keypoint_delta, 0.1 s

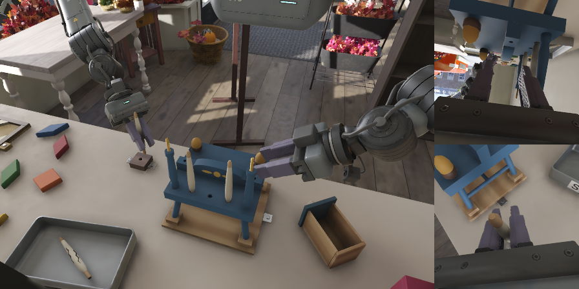R -182 467 510, 47 64 -61, -78 -2 -62, 15. L 91 390 371, -78 57 27, -33 0 -94, 40. Base. Camera 587, 0 68 73, 100 1 0

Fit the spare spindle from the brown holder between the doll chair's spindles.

R534467477478500482500500503 L500500500 B500500500
